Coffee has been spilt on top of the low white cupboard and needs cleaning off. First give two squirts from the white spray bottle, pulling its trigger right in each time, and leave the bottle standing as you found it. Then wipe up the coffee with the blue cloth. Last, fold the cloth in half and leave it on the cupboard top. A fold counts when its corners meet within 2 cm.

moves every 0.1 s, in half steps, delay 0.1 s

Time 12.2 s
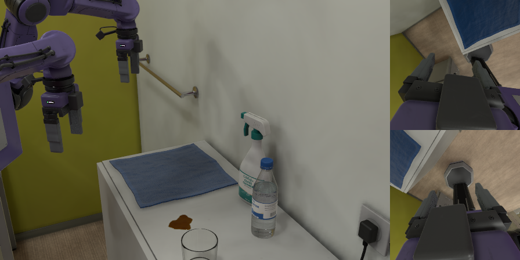C524 R423612489500600500481500402094e390556412 L445608607500600500481500402094e393538543

hold
L502500499
L510506497501502497500
L525514492500508496500
L544526485501514493500e509502509
L566538476502520490500e513502514
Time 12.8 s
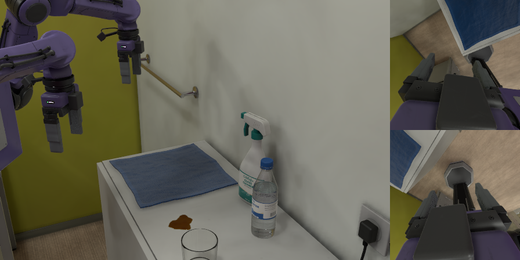C524 R423612489500600500481500402094e390556412 L447609606502600500479500402094e393538543

L586550467504524485500e517504516
L604560453504530480500e520506517
L619568439504534476500e523508520
L632572419503536470500e527510523
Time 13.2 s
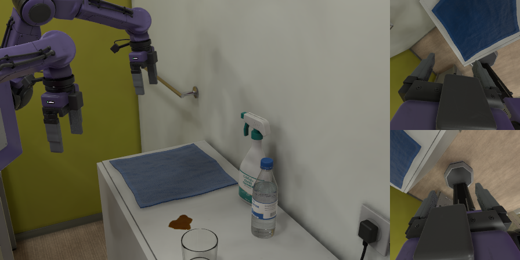C524 R423612489500600500481500402094e390556412 L461618600510600501465504406094e396539545

L642572403503536465500e529512523
L645572386502534459500e532514524
L644566376501532457500e534516523
L639560367501526453500e536520523
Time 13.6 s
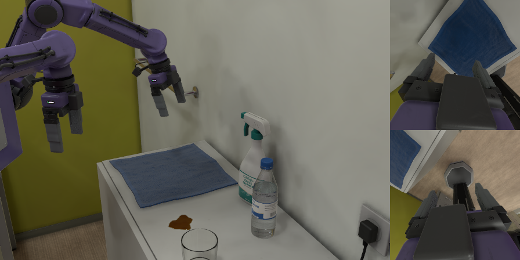C524 R423612489500600500481500402094e390556412 L485630584528596498449514415094e401541549

L631550364500516451500e537522522
L623540364497508448500e537526522
L612530365494500447500e539528521
L599520371491494446500
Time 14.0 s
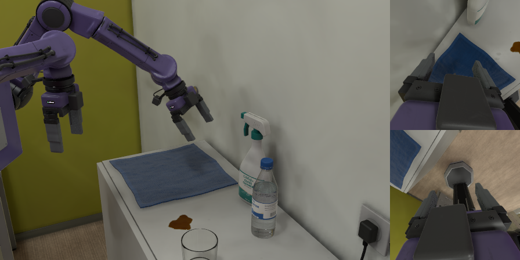C524 R423612489500600500481500402094e390556412 L506639561553585494446528420094e408545552

L587508377490486447500
L574496388485480447500
L562484396482476449500
L548474407478472451500e536536523
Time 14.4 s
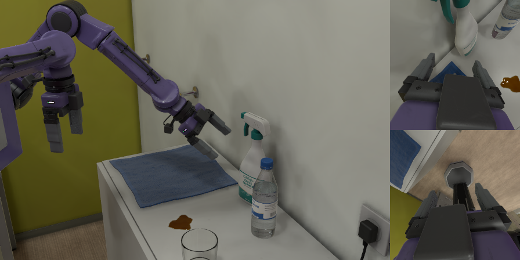C524 R423612489500600500481500402094e390556412 L520641541576565495463536415094e414550554

L536466420477470453500e534536519
L525462434474466457500e532536520
L515460448474464461500e529536519
L506460462474464466500e526534516
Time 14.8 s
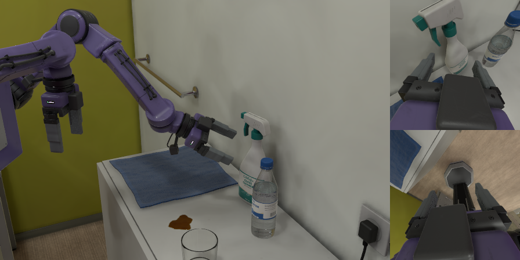C524 R423612489500600500481500402094e390556412 L526635528590544502488530406094e420556556

L497460475474464470500e522532514
L490464485474464475500e519528511
L488470493476466478500e518526509
L487474500478468482500e515522508
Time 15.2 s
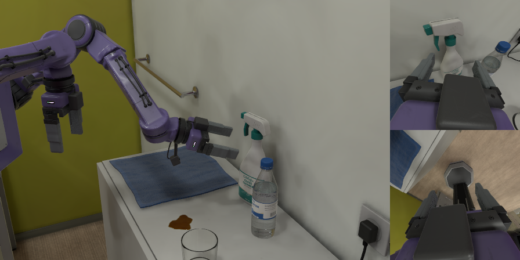C524 R423612489500600500481500402094e390556412 L526629523594530516512516402094e424561559

L486480503482472486500e512520507
L487484504484476490500e509516505
L487488504488482493500e506510504
L491492504490486494500e505508502
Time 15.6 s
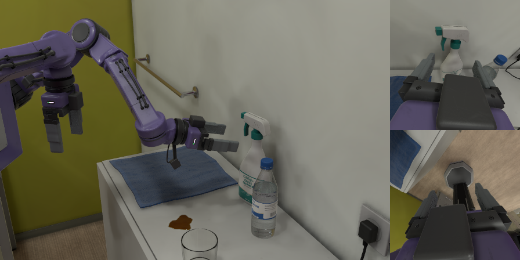C524 R424612489500600500481500402094e390556412 L523625524592525529529503404094e426565560

Le505506502
L498498501
hold
hold
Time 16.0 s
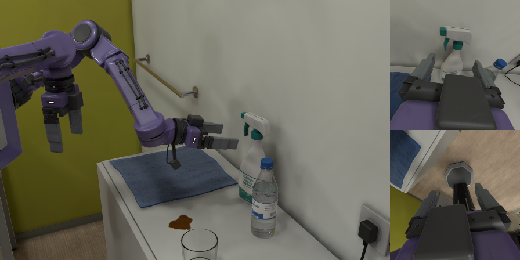C524 R423612489500600500481500402094e390556412 L523625524592524532533500406094e427566561

L504502500502494499500
L512504501503488496500
L524506504505478496500
L533508504505470493500
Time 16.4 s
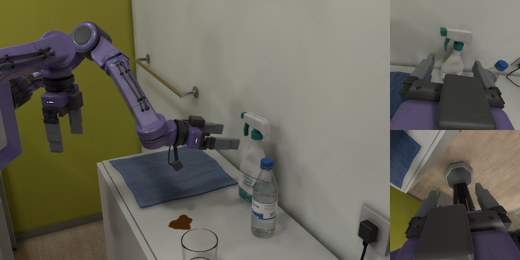C524 R423612489500600500481500402094e390556412 L524625524590523536537500407094e427567559

L540510505505464491500
L542512504506460490500
L544512507505462491500
L542510513505468491500
